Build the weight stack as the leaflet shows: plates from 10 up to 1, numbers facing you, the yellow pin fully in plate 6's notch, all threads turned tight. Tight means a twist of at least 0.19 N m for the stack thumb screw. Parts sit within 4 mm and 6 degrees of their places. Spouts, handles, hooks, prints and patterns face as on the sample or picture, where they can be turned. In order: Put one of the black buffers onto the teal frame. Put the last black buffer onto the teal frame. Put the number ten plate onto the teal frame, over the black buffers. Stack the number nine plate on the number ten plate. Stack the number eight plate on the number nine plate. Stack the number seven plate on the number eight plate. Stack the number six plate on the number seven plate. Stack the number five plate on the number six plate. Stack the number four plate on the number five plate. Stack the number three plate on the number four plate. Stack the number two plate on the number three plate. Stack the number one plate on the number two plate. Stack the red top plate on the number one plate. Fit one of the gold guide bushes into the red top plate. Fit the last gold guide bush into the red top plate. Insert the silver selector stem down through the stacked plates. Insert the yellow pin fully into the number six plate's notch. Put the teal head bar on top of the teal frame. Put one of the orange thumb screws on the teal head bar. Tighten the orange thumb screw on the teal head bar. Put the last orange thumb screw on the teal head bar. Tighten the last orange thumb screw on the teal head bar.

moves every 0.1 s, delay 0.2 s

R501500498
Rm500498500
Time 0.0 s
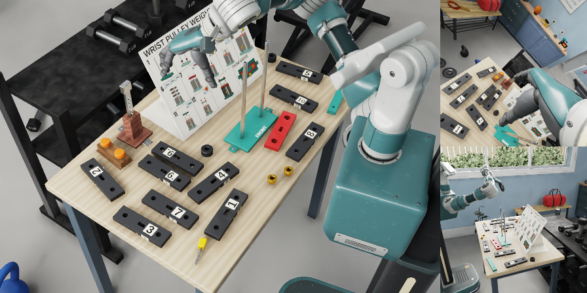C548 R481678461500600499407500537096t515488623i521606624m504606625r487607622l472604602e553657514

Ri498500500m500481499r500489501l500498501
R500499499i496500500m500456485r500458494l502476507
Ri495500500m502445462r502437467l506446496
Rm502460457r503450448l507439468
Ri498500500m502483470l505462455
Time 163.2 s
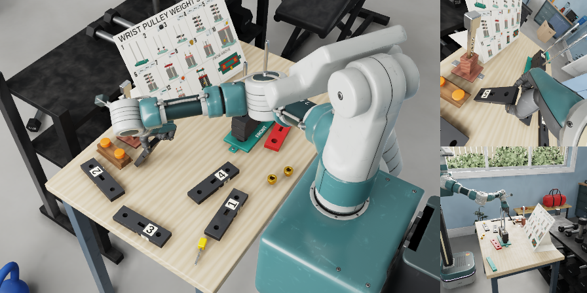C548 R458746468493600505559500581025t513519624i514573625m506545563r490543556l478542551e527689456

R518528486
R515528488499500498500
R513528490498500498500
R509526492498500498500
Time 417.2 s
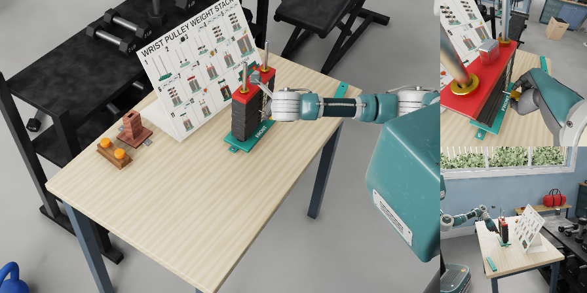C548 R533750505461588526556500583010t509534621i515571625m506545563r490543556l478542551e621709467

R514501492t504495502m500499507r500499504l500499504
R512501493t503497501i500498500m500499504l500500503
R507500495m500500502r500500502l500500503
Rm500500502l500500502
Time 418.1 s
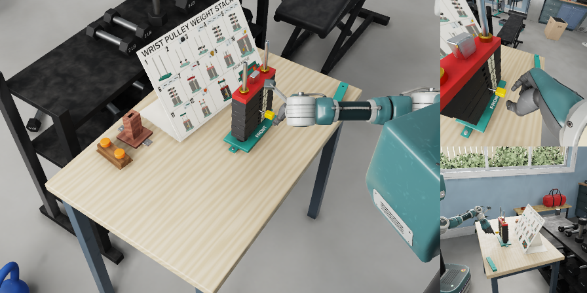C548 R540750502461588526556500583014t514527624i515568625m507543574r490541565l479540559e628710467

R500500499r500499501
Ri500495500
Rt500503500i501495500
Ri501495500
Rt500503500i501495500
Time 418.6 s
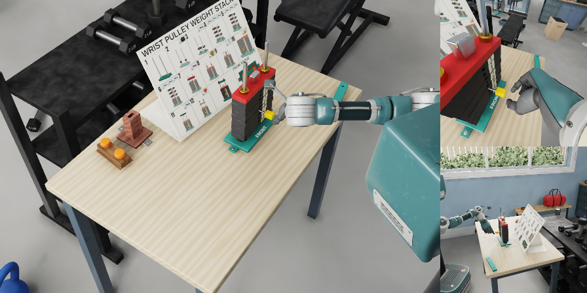C548 R540750503461588526556500583008t515531624i515563626m507544574r490540566l478539560e628710467

Rt500503500i500495500
Rt500503500i500495500
Rt500503501i501494500
Rt500503500
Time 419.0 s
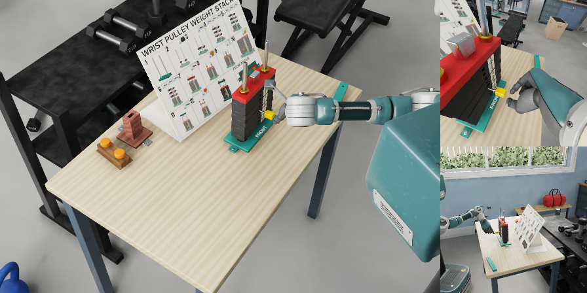C548 R540750503461588526556500583000t515534624i516556626m507544574r490540566l478539560e628710467

Rt500504500i501496499
Rt500505500
Ri500499500
Rt500505500
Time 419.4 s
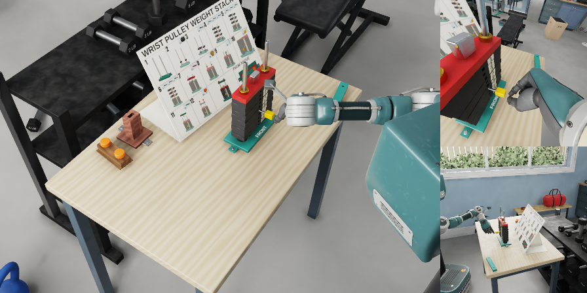C548 R540750503461588526556500583000t515538625i517551625m507544574r490540566l478539560e628710467

Rt501511496i502488496m500500499r500500499l501500499
Rt503526488i505473487m500500497r500500497l501500497
Rt502519492i503480491
Rt501508497i501492497m500500497r500500497l501501497
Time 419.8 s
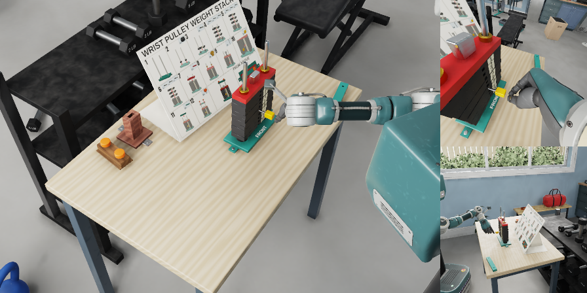C548 R540750503461588526556500583000t515541625i518551625m507544574r490540565l479539559e628710467

R499499500t501502499i500498499m500500497r500500497l501501497
R497499501m500500497r500500497
R495499502t501503498i501497499m500500497r500501498l500500498
R494499502l500501499
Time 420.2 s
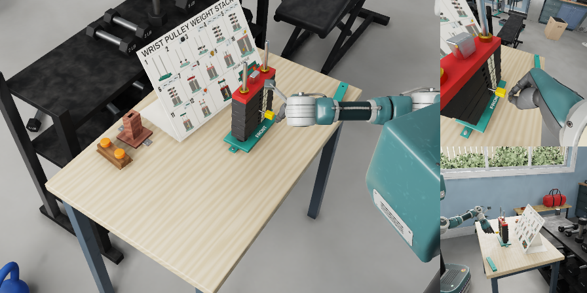C548 R540750503461588526556500583000t514540624i517551625m507544570r490540561l479540555e627710467

R494500502
R494500502
R494499503l500500501
R494499502m500500501
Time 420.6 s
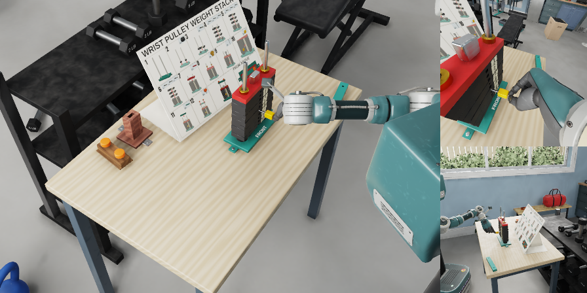C548 R539750504461588526557500582000t514540623i517551626m507544567r490541560l479541554e625710467

hold
hold
R492500502
R489500504
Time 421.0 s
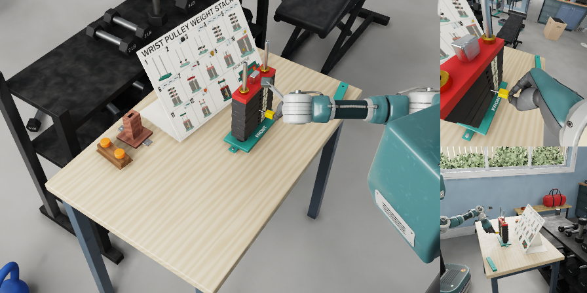C548 R539750504462589526557500582000t514540623i517552626m507544568r490541560l478541555e625710467

R489499504
Rt503519493i504480491r500500501
Rt505534482i508465479m500500499r500501500l500500499
Rt507540475i510458470m500500497r500501498l500500498
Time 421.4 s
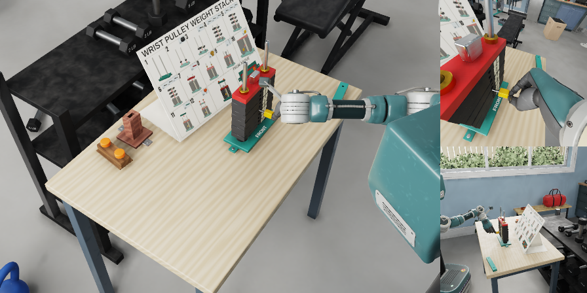C548 R538750505462589526557500582000t514541623i517552626m507544568r490541560l478541555e624710467

Rl500501498
R491498502i510458470m500500497r500501497l500501498
R489498504t510536477i510457470m500501498l500501498
R489498504t511535478m500501498r499501498
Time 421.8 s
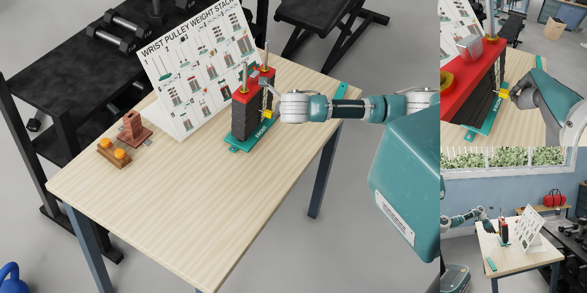C548 R537750505462589526557500582000t510547621i517551625m507544566r490542558l478541553e623710467

hold
R492497500t508506499i501494497
Rt508506498i501497498m500499499
Rt507499501i499509505m500500498r500501498l500501498
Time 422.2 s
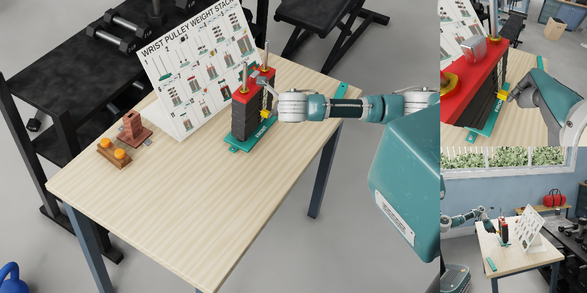C548 R535750506461588526556500583000t509558616i521528614m506546563r490543556l478542551e622709467

Rt507498502i499508505
R504499497t506494503i500510505m500499499r500500499l500500499
R507499494t505483506i499517507m500497504r500497503l501498502
R508500494t506472507i498528507m500497508r500498506l501497505e508499502
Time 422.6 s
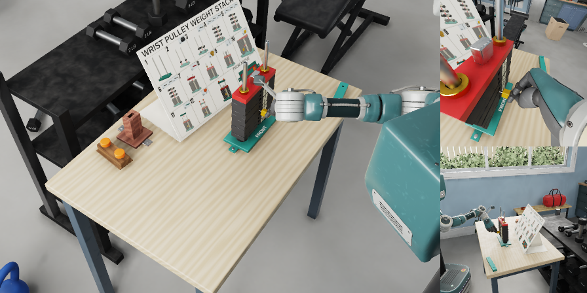C548 R534750506461588526556500583000t509556617i519535619m506548563r490544555l477543550e622709467

R505500496t507469506i496533505m500498509r500498509l501497508
Ri497528504m500499507r500499507
Ri498514500
Ri499505500r500500502l501500502
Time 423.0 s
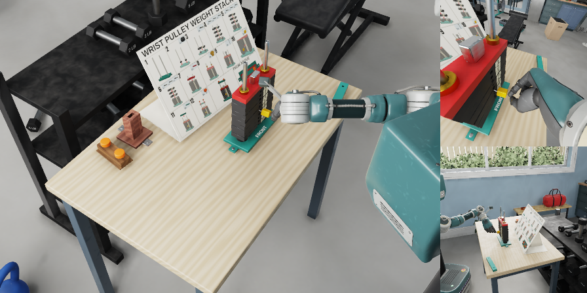C548 R537750505461588526556500583010t514528624i517563626m506544571r490540562l478539556e625709468

Rm500500501r500500502
hold
hold
hold
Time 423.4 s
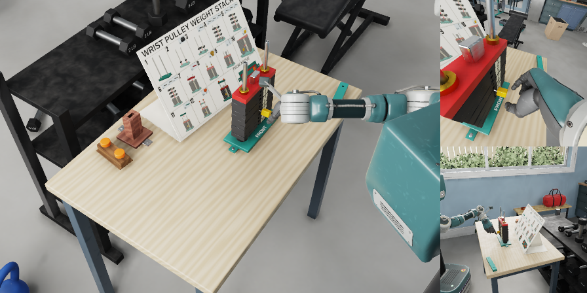C548 R537750505461588526556500583021t515522624i516571626m506543574r490540566l479539559e625709468

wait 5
R498499501496500503500
R497499503491500506500
R498499504488500507500
R498500503488500507500
R497500503489500507500
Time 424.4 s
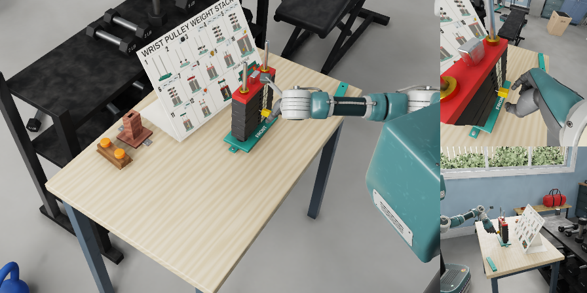C548 R536750506456588519556510582021t515522624i516571626m506543574r490540566l479539559e626709468

R496499503490500507500
R495499504492500506500
R494500504495500504500
R495499502
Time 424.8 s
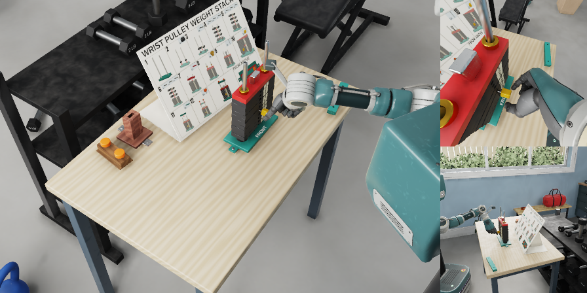C548 R534750507447585505554529579021t515522624i516571626m506543574r490540566l479539559e628709468

R497499500
hold
hold
Rt500503500i500496499
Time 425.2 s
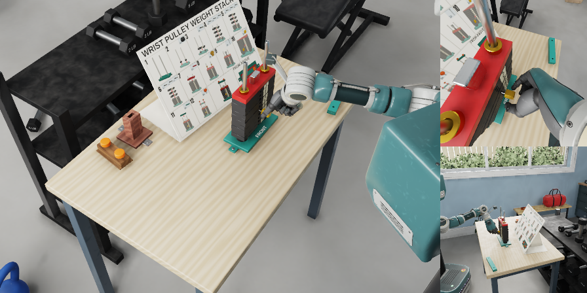C548 R533750508445584503553533578021t515522624i516571626m506543574r490540566l479539559e627709468

Rt500505500i500494499
Rt500505500
Rt500504500
Rt500504500i500497500
Rt500504500
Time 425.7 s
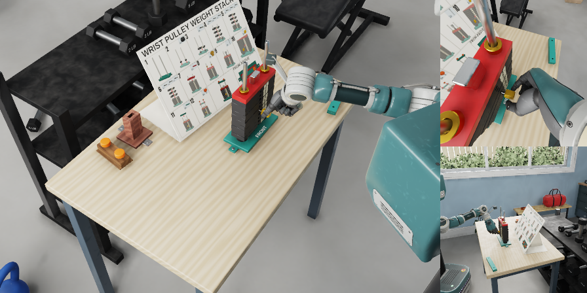C548 R533750508445584503553532578013t515527624i516566625m506543574r490540566l479539559e627709468

Rt500504500i500497500
Rt500504500i500497500
Rt500504500i500497500
Rt499504500i499501500
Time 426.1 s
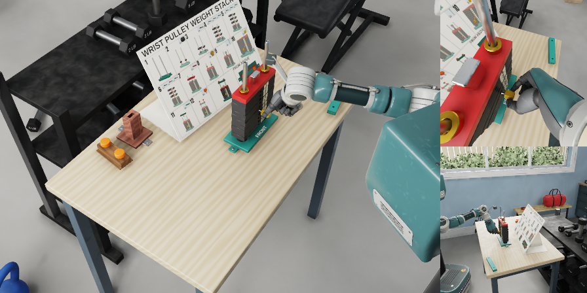C548 R533750508445584503553532578007t515532624i516563625m506543574r490540566l479539559e627709468

Rt500508497i501492497m500500499r500500499
Rt502518493i503481493m500500497r500500497l500500498
Rt503526489i505473489l501500497
Rm500500497r500500497
Rm500500497r500500497l501501497
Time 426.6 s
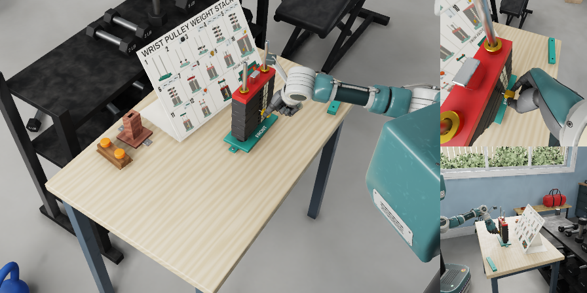C548 R533750508445584503553532578004t515534624i515562625m506544573r490540564l479539558e627709468

Rm500500497r500500497
Rm500500497r500500497l500500498
Rt504530486i506471486m500500497r500501497l500500498
R499499499501500499500t505539479i508463479m500500497l500500498
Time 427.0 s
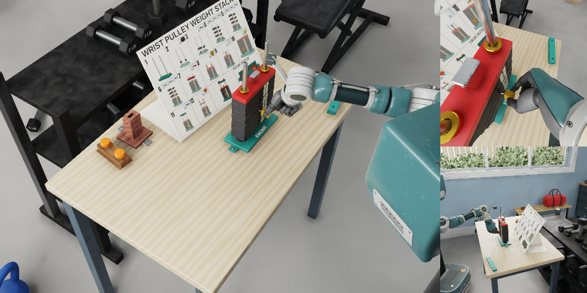C548 R533750508445584503553532578003t515534624i515561625m506544569r490540561l479540555e627709468

R498499499503500497500t505540477i508462477m500500497r500501498l500501498
R497498499506500496500t506540477i509460476m500500497r500501498
R497498499508500495500l500501499
R496498499510500494500t506539478m500501498r500501499l500501499e490496503
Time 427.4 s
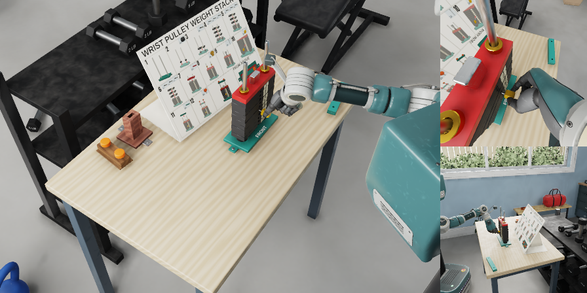C548 R533750508448585506554527579002t515536623i516562625m507544565r490541558l479540552e625709468

R495499499510500493500l500501499
R494499500510500493500
R494499501510500494500t507539478r499501499
R493499501509499495500
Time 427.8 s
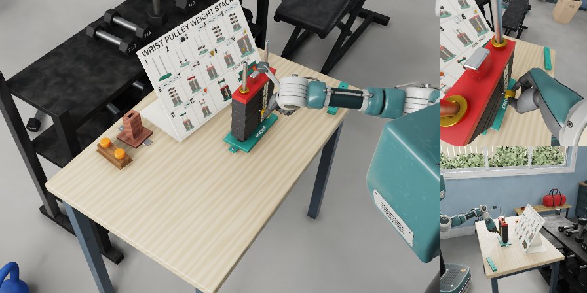C548 R532750508456588516556513582002t514536623i515562625m507545563r490542557l478541551e621708469

R493499502507499496500
R493499503504500498500
R493499504503500499500
hold
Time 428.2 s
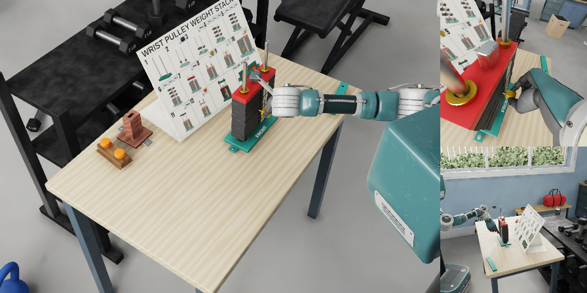C548 R532750508462589525556501583002t512536623i515562625m507545563r490543556l478541551e618708468

hold
Rt512538478
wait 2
R493499504
R491499505
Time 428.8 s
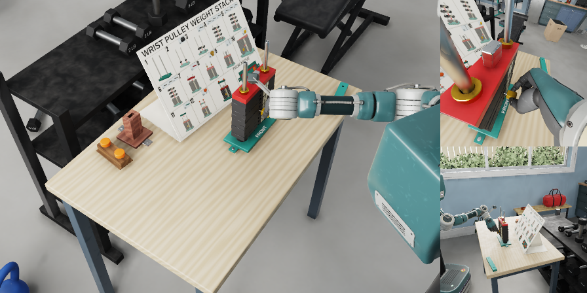C548 R531750508463589527557499582002t511536623i515562625m507545563r490543556l478541551e617708468

Rt510539478
R493500505
hold
hold
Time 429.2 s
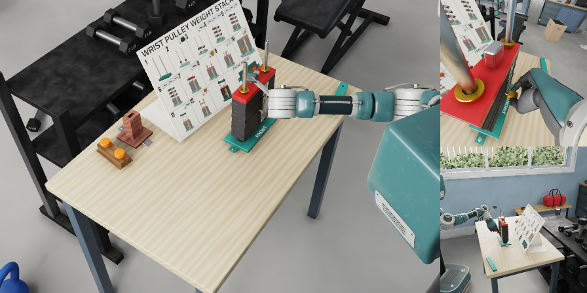C548 R530749509463589527557499582002t508537622i515562625m507545563r490543556l478541551e616708468

R498500501t509530486i506468484
R502500498t503511497i502488497
R502500498t500499500i500501500
Ri499501500
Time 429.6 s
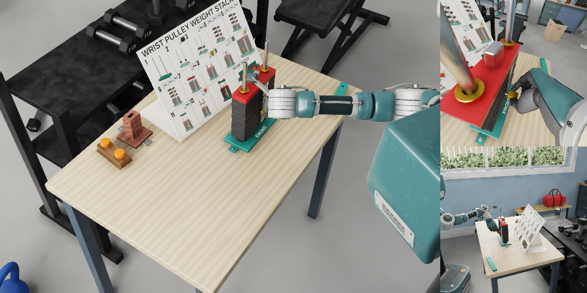C548 R531749509462589527557499582003t509536623i516563625m507545563r490543556l478541551e617708468

Rt500499499i500502499
Rt500499500i500502500
Rt501493500i500505500m500500502r500499501l500499501
R501499497t504490501i500505500m500499505r501497503
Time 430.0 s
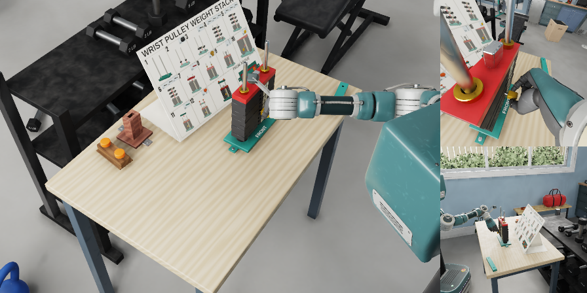C548 R531750509462589527556499583007t508533623i515566625m507545563r490543556l478541551e618708468

R507499493t505493501i500503500m500498507r500498506l501498505
R513500489t504497501i500499500m500499507l501499504
R513500488502500503500t503500501m500500506r500500503e517503500
R508501488504500507500m500500502r500500502l500500502
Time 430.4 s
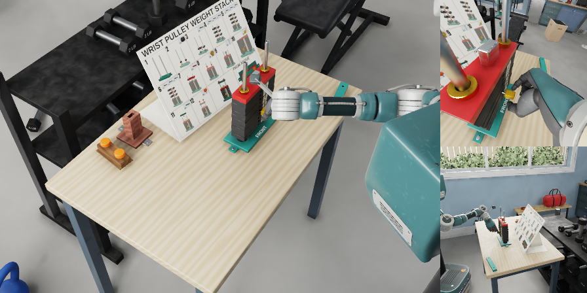C548 R534749506462589527556499583016t513525624i515569625m507543570r490540561l478539555e621709468

R502501488506500510500m499500502r500500502
R498501488507500511500r500500502l500500502
R496501490508500511500r500500502
R495501493507500510500r500500502l501500502
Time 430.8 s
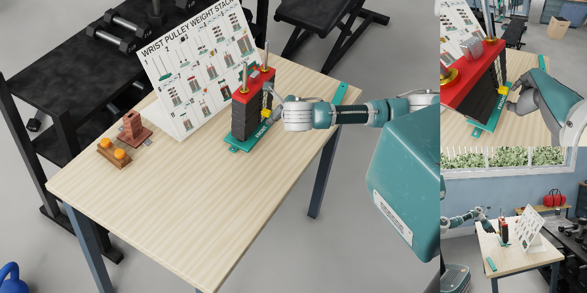C548 R535750502451581533556500583015t515525624i515568625m506543573r490540564l478539557e627712466

R494501498504500506500
R493500501
R493499503l500500501
R493499503
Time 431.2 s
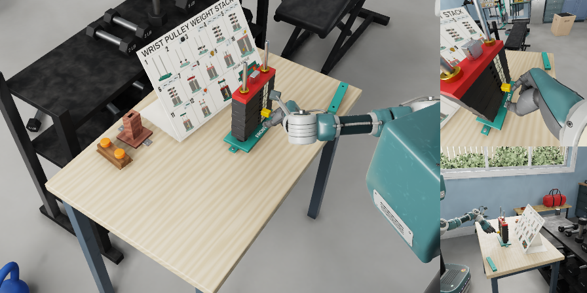C548 R533750501444574538557500582015t515525624i515568625m506543573r490540566l479539559e628714464

R491499505
R490499506
R490499505i500501501
hold
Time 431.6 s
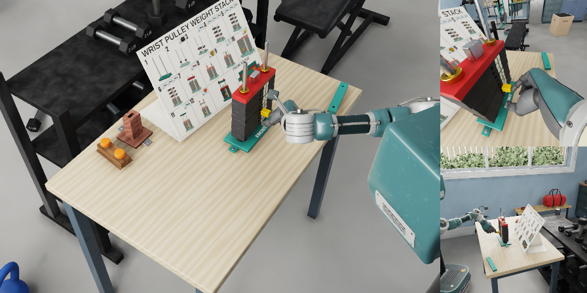C548 R533750502445574539558500582015t515525624i515567625m506543573r490540566l479539560e626714464

hold
Ri501502501
hold
R492499504
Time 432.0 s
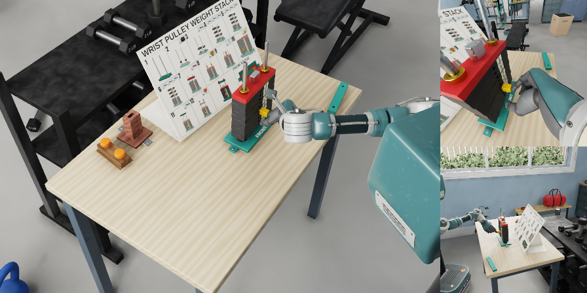C548 R532750502445574539558500582015t515525624i515568625m506543573r490540566l479539560e625714464

R491499505
R491499506e497495504
R491499506
hold
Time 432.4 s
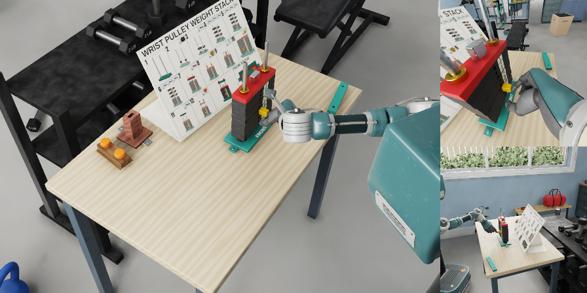C548 R531750502446574539558500582015t515525624i514568625m506543573r490540566l479539560e625714464

R490499506
hold
Ri502502501
hold
R490499507
R489499507
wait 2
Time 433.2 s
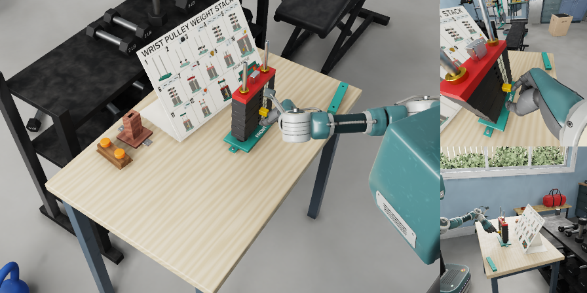C548 R531750502446575539558500581015t515525624i515568625m506543573r490540566l479539560e624713464

R494499504i502502502
R500499500
R507499495
R513498491i502501500
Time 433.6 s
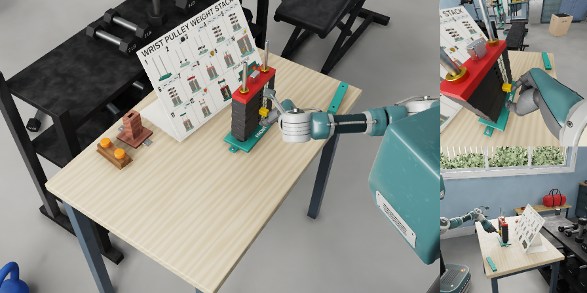C548 R531750502445574539558500582016t515525624i515569626m506543573r490540566l479539560e625714464

R520496486i500499499e522500501
R522494484e522499501
R514496489i499499499
Ri499499499
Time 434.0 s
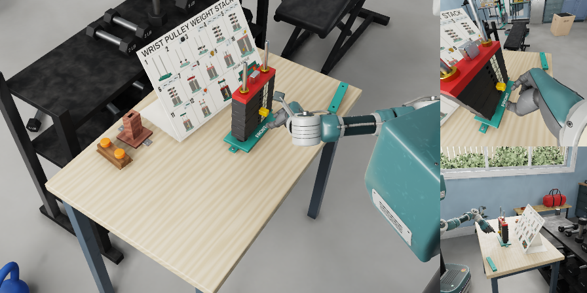C548 R538748497444574538556500583016t515525624i516569626m506543574r490540566l479539560e633714464

hold
R499500499i499500500
R501499498t500497500i499504500
R507496494
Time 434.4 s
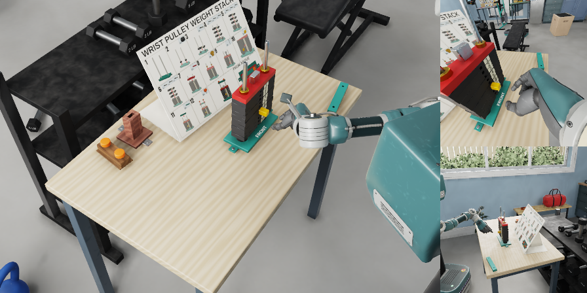C548 R540748497444574538556500583015t515525624i515568625m506543574r490540566l479539560e634714464

R513493490
R510494492
hold
R499500499
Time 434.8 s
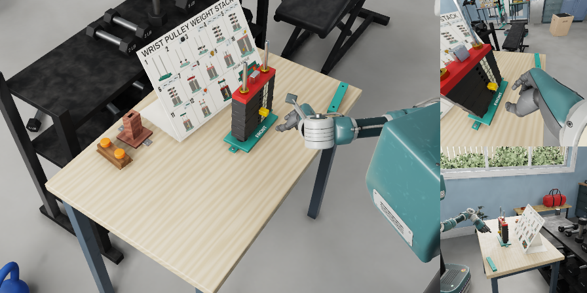C548 R544746494444574538556500583020t515523624i515572625m506543574r490540566l479539560e638714463

hold
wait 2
Rt500499500i500501500m500500501
Rt500492501i501510502m500501512
Rt500480502i503521502m499513534
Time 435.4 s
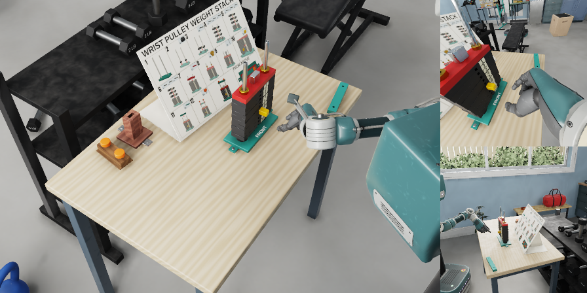C548 R544746494444574538556500583020t515522624i515572625m506543574r490540566l479539560e638714463

Rt500471500i507527500m498542547
Rt501474497i506520498m500554537
Ri505513497m502548516
Ri503506498m502527502
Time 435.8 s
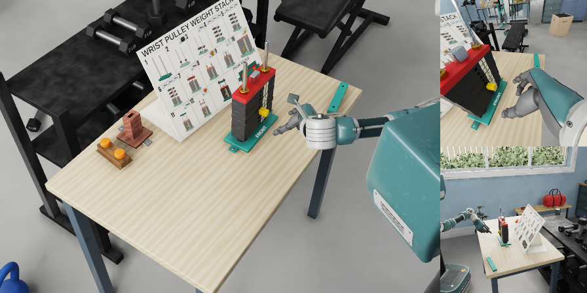C548 R544746494444574538556500583088t515492624i522601626m505589626r490540566l479539560e638714463

hold
hold
hold
hold
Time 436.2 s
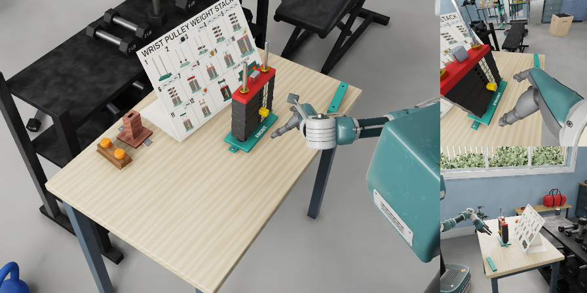C548 R544746494444574538556500583096t515488623i524603625m506606626r490540566l479539560e638714463

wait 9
R509499512499495498500t500509501i500496500m500495499
R519498526498489496500t500515501i500491500m500490499e532479515
R527497538498485495500t500516501i500491500m500488500e543470518
R530498541497483494500t499513500i500494498m500487500e544466515
R530497542497483493500t499513500i500492499m500487500e541465512
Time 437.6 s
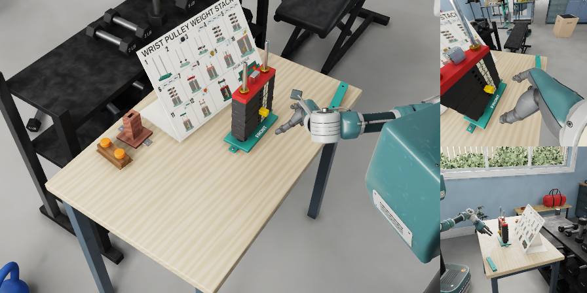C548 R548746501444576531548500588083t516499624i524595627m506599625r490540566l479539560e648707468

R529496540498482493500t500513500i500489500m500488500e535466509
R528496538499482492500t500506500i500487500m500488500e530468507
R527497536499482492500t500503500i500489500m500495500e524470506
R525497532499482492500t500502500i500495500m500495500e518472506
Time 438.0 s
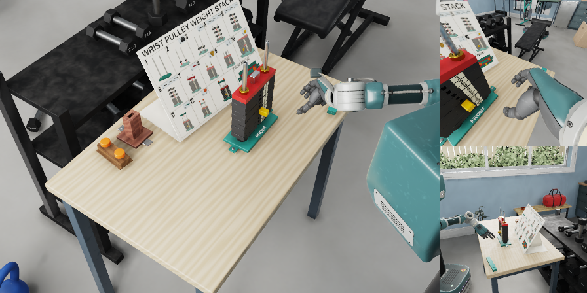C548 R561746518446583514524499597054t515515624i524584625m506583625r490540566l479539560e663693472

R524496529499483493500t500499500i501500500m501500500e515474505
R523496525500483493500t501510499i500496499m500494499r500500499l500500499e511476505
R521497522501482492500t500501500i500499500m500498500r500500501l501500500
R518498518502482492500t500507499i499496500m500496500r500500499
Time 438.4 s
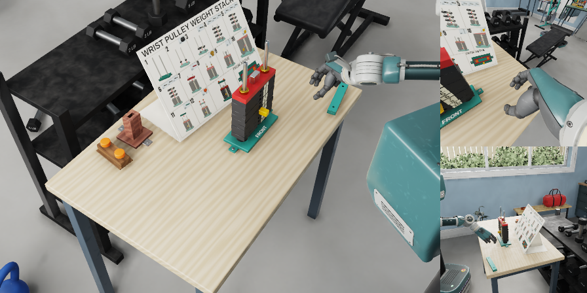C548 R572745531454589500499499600046t515516624i524577625m507578625r490540566l479539560e670682474

R515498514502482492500t500497501i500501501m500501501r500500501l500500501
R514500510502482493500i500501500
R512501507503482493500t500497500
R510503505504483493500t500499500
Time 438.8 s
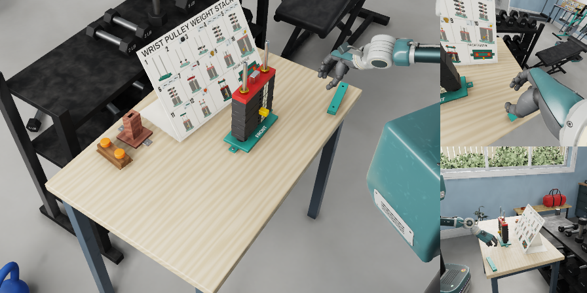C548 R580744539465593491473499596039t515521624i523574626m506575625r490540566l479539560e671675476

R509503504504482493500
R508505503504482493500
R508506503504482493500
R507507503505482494500
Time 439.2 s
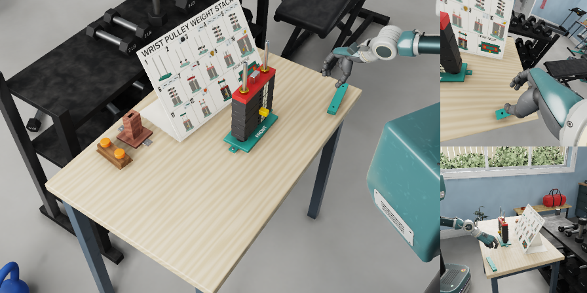C548 R585746542477597489449498586042t515518625i524575625m506576625r490540566l478539560e670672478

R508508504506482495500
R508509504506482495500
R508509505506482494500
R508509506506482495500
